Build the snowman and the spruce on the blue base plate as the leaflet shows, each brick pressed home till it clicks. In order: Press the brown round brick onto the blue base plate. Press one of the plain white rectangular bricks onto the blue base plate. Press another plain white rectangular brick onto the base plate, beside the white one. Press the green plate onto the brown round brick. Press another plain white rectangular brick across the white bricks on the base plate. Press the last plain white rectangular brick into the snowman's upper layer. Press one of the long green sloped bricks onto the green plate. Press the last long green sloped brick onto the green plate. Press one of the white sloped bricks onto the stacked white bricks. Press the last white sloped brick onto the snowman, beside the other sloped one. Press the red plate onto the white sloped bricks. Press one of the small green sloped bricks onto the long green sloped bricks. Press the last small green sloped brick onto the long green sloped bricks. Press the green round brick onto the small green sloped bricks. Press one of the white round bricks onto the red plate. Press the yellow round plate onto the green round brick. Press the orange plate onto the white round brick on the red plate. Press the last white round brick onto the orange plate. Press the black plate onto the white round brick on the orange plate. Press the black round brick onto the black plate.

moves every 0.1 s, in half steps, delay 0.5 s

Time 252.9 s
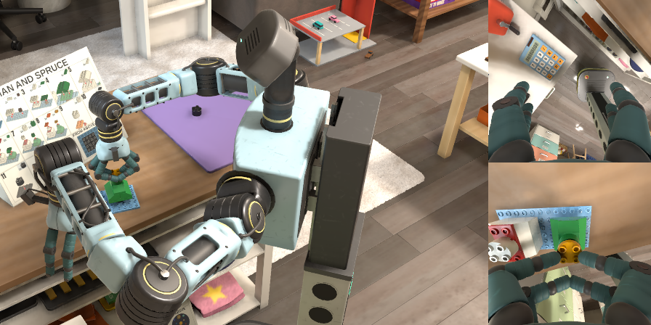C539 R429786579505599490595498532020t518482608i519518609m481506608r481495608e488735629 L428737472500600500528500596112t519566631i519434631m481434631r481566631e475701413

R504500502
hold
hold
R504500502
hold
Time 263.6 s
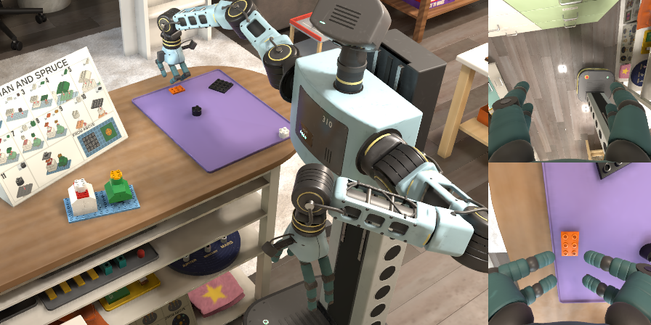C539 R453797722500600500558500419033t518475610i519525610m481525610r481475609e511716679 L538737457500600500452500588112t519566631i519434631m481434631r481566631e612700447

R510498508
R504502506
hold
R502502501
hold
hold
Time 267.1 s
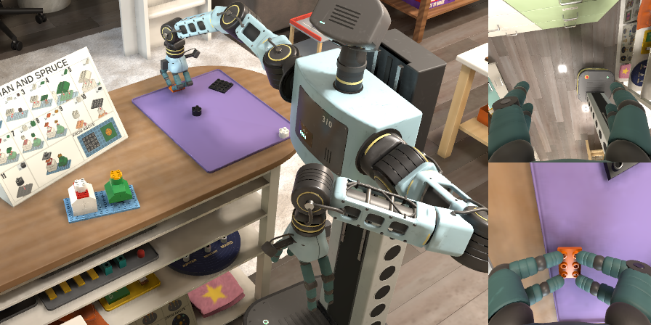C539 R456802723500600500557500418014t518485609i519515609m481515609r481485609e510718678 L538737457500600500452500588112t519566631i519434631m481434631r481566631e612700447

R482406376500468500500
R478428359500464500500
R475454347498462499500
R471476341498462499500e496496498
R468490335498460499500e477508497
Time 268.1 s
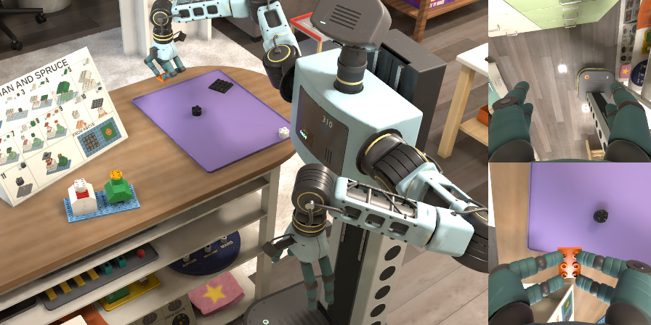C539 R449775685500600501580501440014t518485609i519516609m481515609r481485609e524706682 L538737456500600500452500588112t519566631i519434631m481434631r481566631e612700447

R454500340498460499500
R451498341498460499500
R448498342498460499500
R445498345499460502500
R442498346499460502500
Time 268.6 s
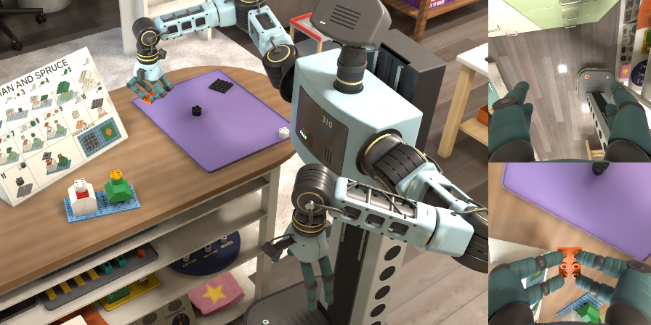C539 R440775651500600501594500466014t518485609i519516609m481515609r481485609e512711679 L538737456500600500452500588112t519566631i519434631m481434631r481566631e612700447

R440498346499460502500e400542402
R438498347499460502500e403534389
R435500348499460502500
R433502349499460502500
R431504353498460504500
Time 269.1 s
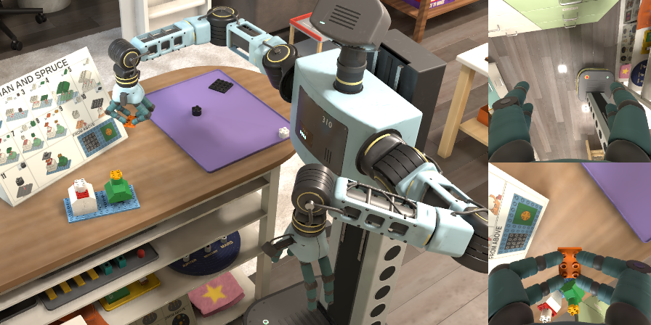C539 R428775620501600500600499492014t518485609i519516609m481515609r481485609e492720667 L538737456500600500452500588112t519566631i519434631m481434631r481566631e612701447

R433508360498462504500m500491494
R439514375498466504500
R448516396500472504500
R461520426500480504500
R478526459
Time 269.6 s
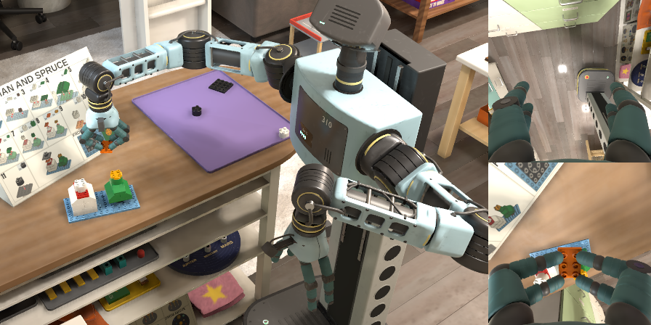C539 R416775594501600500599499516014t518485609i519516609m481515609r481485609e474726643 L538737456500600500452500588112t519566631i519434631m481434631r481566631e612701447

R490524483
hold
R499508502
hold
hold
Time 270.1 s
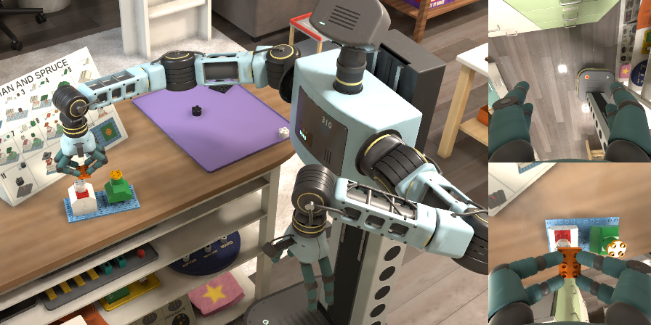C539 R407779574501600500594499534014t518485609i519516609m481515609r481485609e468726619 L538738456500600500452500588112t519566631i519434631m481434631r481566631e612701447

hold
hold
hold
R501500503
R500500504
hold
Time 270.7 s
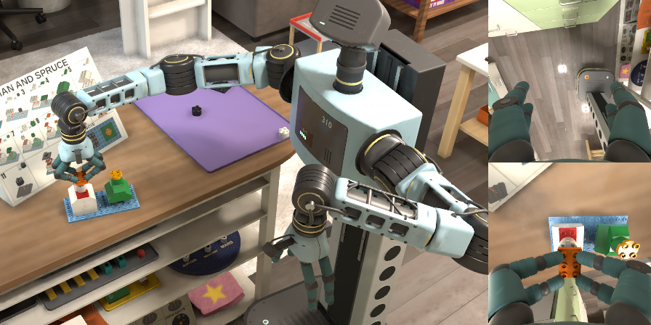C539 R406781573500600500594500534014t518485609i519516609m481515609r481485609e469727618 L538737456500600500452500588112t519566631i519434631m481434631r481566631e612701447

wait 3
R502508501500498500500
R502516501501498498500
R502520501
R501516503
R501510503
hold
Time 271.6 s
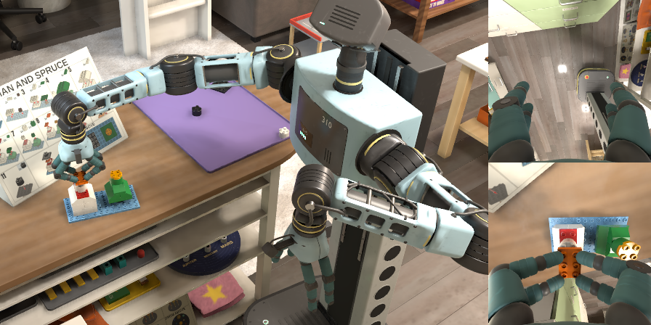C539 R406782574500600500594500535014t518485609i519516609m481515609r481485609e469727619 L538737456500600500452500588112t519566631i519434631m481434631r481566631e612701447

R504502502
hold
hold
hold
R500498500
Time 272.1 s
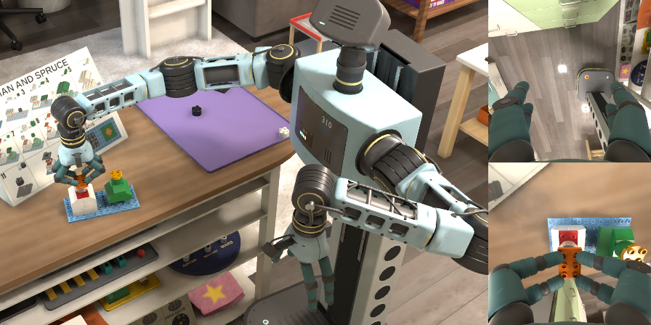C539 R406784574501600500594499535014t518485609i519516609m481515609r481485609e469728617 L538737456500600500452500588112t519566631i519434631m481434631r481566631e612701447

R500500500
hold
R500502500
R502504501
R502506501
R501510503
R501514503
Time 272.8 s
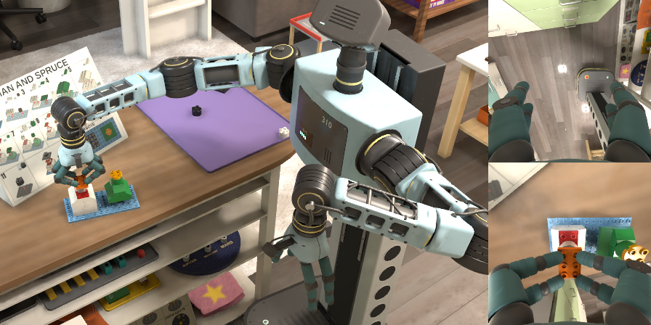C539 R406785574501600500594499535014t518485609i519516609m481515609r481485609e469728617 L538737456500600500452500588112t519566631i519434631m481434631r481566631e612701447

R501520503
R501526503
hold
hold
R501516503
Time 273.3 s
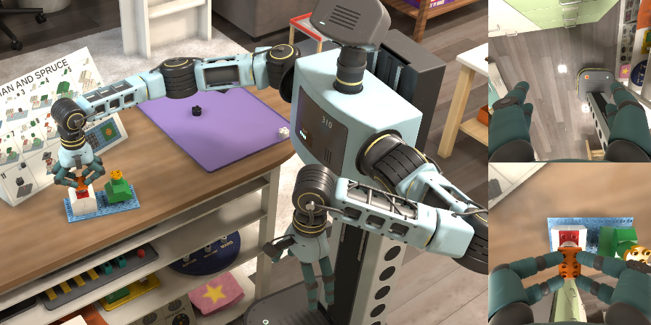C539 R406785573500600500594500535014t518485609i519515609m481515609r481485609e469729617 L539737456500600500452500588112t519566631i519434631m481434631r481566631e612701447

R501508503
hold
hold
hold
hold
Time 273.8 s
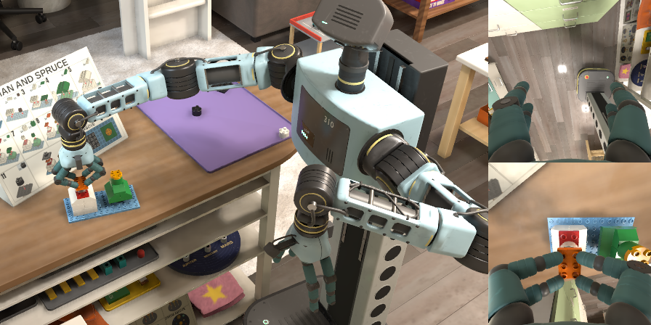C539 R406786573500600500594500535014t518485608i519515608m481515608r481485608e469729616 L539738456500600500452500588112t519566631i519434631m481434631r481566631e612700447

R501500503
R501494503
hold
hold
hold
R504500502
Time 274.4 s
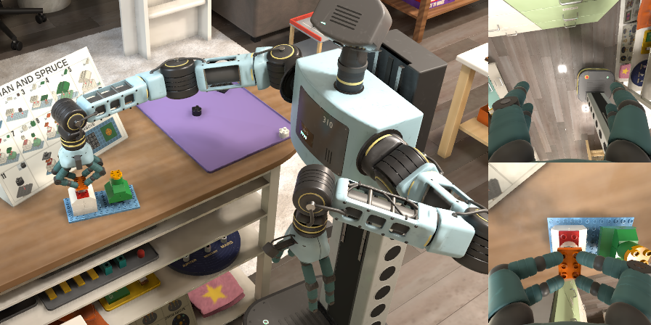C539 R406786573500600500594499535014t518485608i519516608m481515609r481485608e469729616 L538738456500600500452500588112t519566631i519434631m481434631r481566631e612701447

R502504501
R502508501
R502512501
R501514503
R501520503
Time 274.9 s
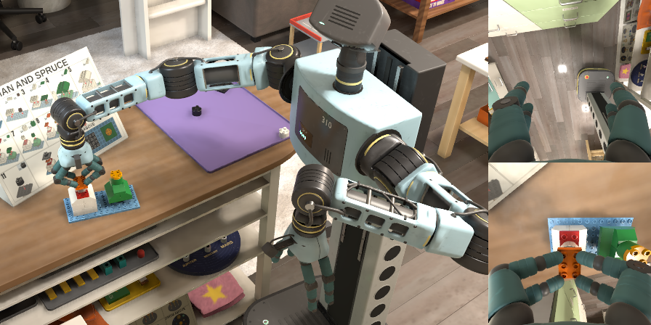C539 R405785574501600500594499535014t518485609i519515609m481515609r481485609e469728617 L538737456500600500452500588112t519566631i519434631m481434631r481566631e612701447

R501524503
R501524503
hold
R501512503
R501504503
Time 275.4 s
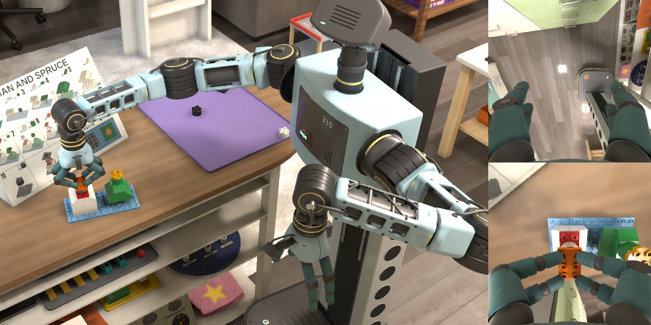C539 R405786573500600500594500535014t518485608i519515608m481515609r481485609e469729616 L539737456500600500452500588112t519566631i519434631m481434631r481566631e612701447

hold
hold
hold
R501498503
R501494503
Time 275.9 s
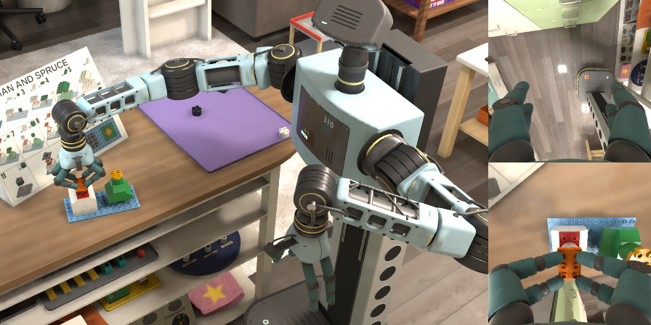C539 R405787573500600500594500535014t518485608i519515608m481515608r481485608e469729616 L538738456500600500452500588112t519566631i519434631m481434631r481566631e612701447

hold
hold
hold
hold
hold
hold
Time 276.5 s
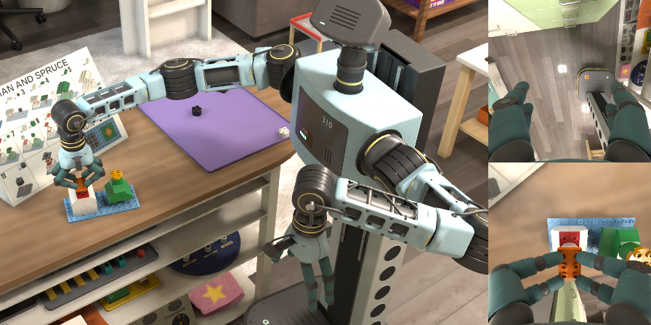C539 R405786574501600500594499535014t518485608i519515609m481515609r481485609e469729616 L538738456500600500452500588112t519566631i519434631m481434631r481566631e612701447

Rt500504498i500493496m500493496r500506497
Rt500501499i500498499m500498499r500502499
Rt500499500i500501500m500501500r500499500
Rt500497500i500504500m500504500r500497500
Rt500495500i500505500m500506500r500495500
Rt500495500m500505500r500495500
Ri500503500
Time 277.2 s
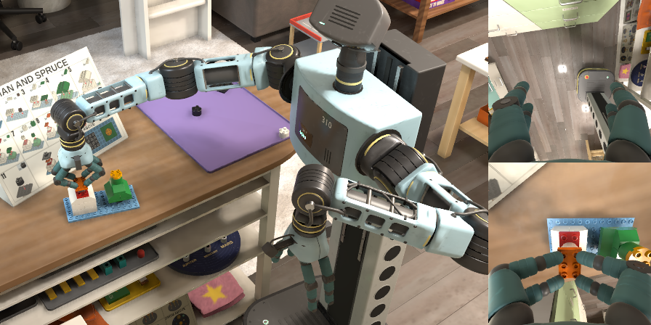C539 R405786574501600500594499535014t519485609i519515609m481515609r481485609e469729616 L538737456500600500452500588112t519566631i519434631m481434631r481566631e612701447

hold
hold
hold
R504472502
R504446502
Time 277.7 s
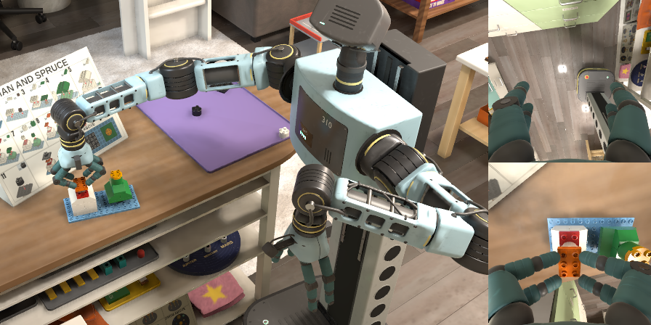C539 R405786574501600500594499535024t518480609i519520609m481520609r481480609e469729616 L538737456500600500452500588112t519566631i519434631m481434631r481566631e612701447

R502424501
R504422502
R502440501
hold
hold
hold
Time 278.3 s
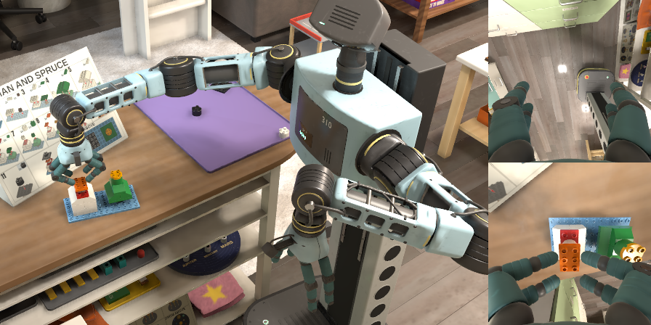C539 R405780574500600500594499535026t518479609i519521609m481521609r481479609e468726617 L538737456500600500452500588112t519566631i519434631m481434631r481566631e612701447

hold
hold
B500501497
B500505487
B500510472
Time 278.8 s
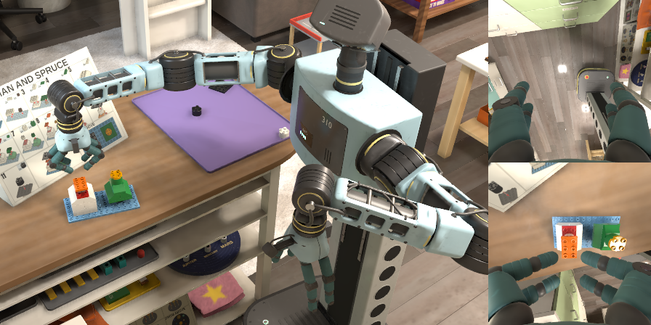C539 R405773574501600500594499535026t518479609i519521609m481521609r481479609e468723617 L538737456500600500452500588112t519566631i519434631m481434631r481566631e612701447

B500515457
B500520446
B501524437
B501526430
B501526426
B501526426
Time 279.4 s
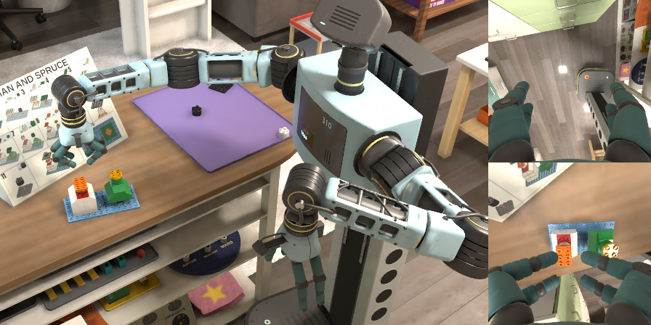C539 R409773586501600500597499526026t518479609i519521609m481521609r481479609e474723622 L529737457500600500461500592112t519566631i519434631m481434631r481566631e604701442

B501525430
B501523437
B500520446
B500515458
B500510472
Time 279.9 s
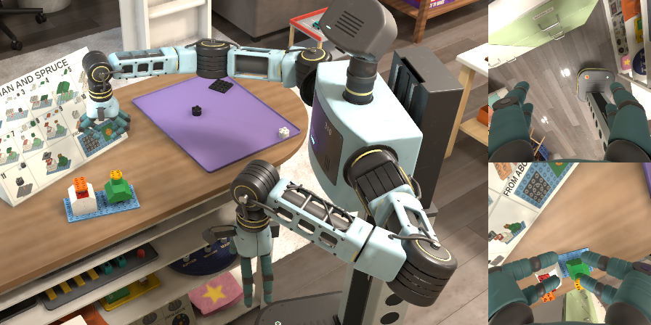C539 R424773618501600500600499500026t518479609i519521609m481521609r481479609e495723635 L507737461500600500486500599112t519566631i519434631m481434631r481566631e576701428

B500505487
hold
hold
B500500500
Rt500496505i500503505m500503505r500496505
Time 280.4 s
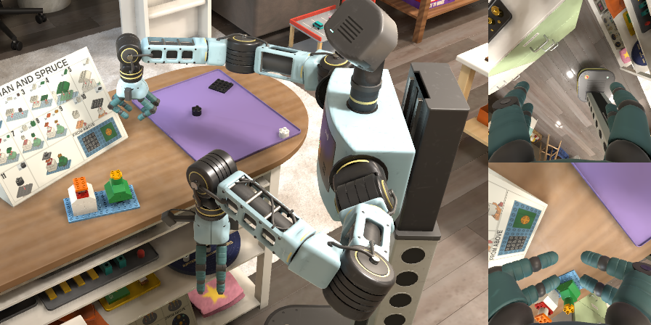C539 R436772634501600500599499484026t518479609i519521609m481521609r481479609e512723641 L494738466500600500502500600112t519566631i519434631m481434631r481566631e554701422

Rt500485516i500516516m500516516r500484516
Rt500470522i500532522m500532522r500468522
Rt500462516i500538517m500538517r500462517
Ri500531508m500532508r500468508
Rt500486501i500518501m500518501r500482501
